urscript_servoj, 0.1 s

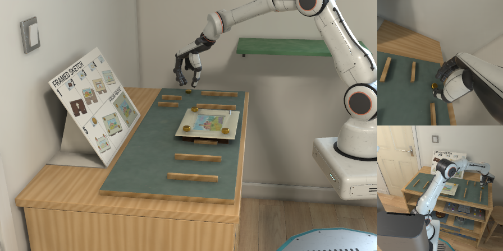R joints 47 31 82 -3 35 -19, 591 -517 69, 0 0 -100, 75 -66 0, 33, tips 21 39 176, 33 94 178, 9 94 178, -14 57 94, -30 55 85. Torso joints 380. Base. Camera 709 1332 664, -6 -92 -39, -100 7 -1
servoj([0.8172, 0.5360, 1.4330, -0.0486, 0.6152, -0.3245])
rq_move(193)
set_thumb([0.021, 0.039, 0.176])
set_index([0.033, 0.094, 0.178])
set_middle([0.009, 0.094, 0.178])
set_ring([-0.014, 0.057, 0.094])
set_little([-0.030, 0.055, 0.085])
set_torso([0.380])
set_base([0.000, 0.000, 0.0000])

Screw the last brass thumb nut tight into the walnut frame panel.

servoj([0.8173, 0.5404, 1.4396, -0.0428, 0.6025, -0.3235])
set_thumb([0.021, 0.039, 0.177])
set_base([0.000, 0.000, 0.0001])
